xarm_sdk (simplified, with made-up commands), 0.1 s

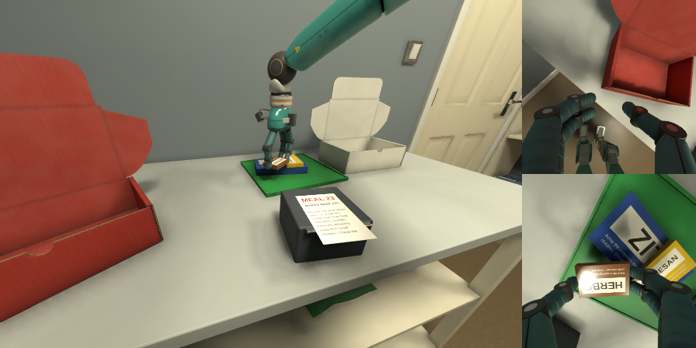R 481 -459 890, 1 0 -100, 16 -99 0, 68, tips 0 -51 145, 12 35 147, -12 35 146. L 440 144 965, 40 -19 -90, 13 -96 26, 36, tips 0 27 145, 12 -26 146, -12 -26 146. Base. Head -46 25. Camera 172 -66 1070, 63 -65 -42, -72 -70 0
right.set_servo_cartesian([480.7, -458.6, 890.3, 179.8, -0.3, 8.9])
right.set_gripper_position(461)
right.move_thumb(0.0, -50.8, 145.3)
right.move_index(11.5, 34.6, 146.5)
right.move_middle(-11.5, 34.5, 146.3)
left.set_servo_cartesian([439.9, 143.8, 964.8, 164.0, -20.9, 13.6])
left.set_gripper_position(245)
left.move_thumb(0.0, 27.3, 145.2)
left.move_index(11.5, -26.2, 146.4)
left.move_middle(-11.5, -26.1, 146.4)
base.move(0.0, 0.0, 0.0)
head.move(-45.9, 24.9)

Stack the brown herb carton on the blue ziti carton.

right.set_servo_cartesian([494.7, -465.9, 890.3, 179.8, -0.3, 18.4])
right.set_gripper_position(360)
right.move_thumb(0.0, -40.0, 145.4)
right.move_index(11.5, 26.3, 145.4)
right.move_middle(-11.5, 26.1, 145.3)
left.set_servo_cartesian([440.0, 143.7, 964.6, 164.0, -20.9, 13.6])
left.set_gripper_position(247)
left.move_thumb(0.0, 27.6, 145.6)
left.move_index(11.5, -26.6, 146.7)
left.move_middle(-11.5, -26.1, 146.9)
head.move(-45.8, 25.0)
